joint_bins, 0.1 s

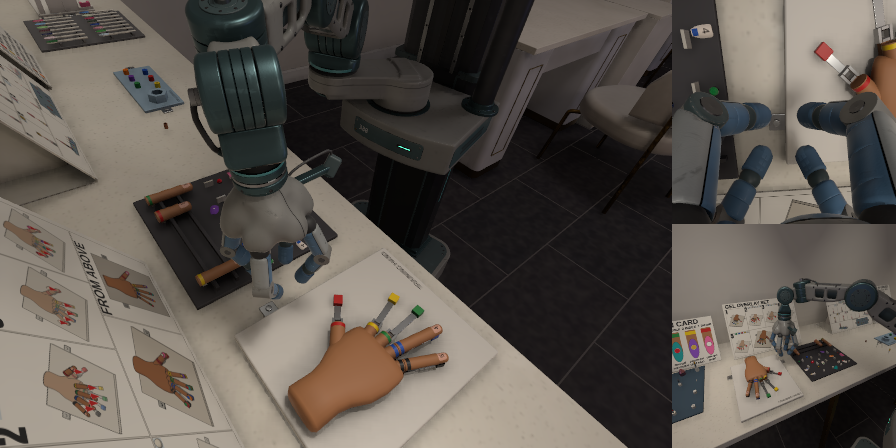R joints 42 -64 56 46 -31 78 23, 627 147 88, -6 9 -99, 86 50 -1, 38, tips 0 -29 157, 29 0 157, 0 29 157, -29 0 157. Torso joints 539. Base. Camera 860 379 510, -60 -38 -70, -61 79 9

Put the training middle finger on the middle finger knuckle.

129 144 120 145 125 119 107 61 128 128 128 128 128 128 128 128 128 128 128 128 128 128 128 128
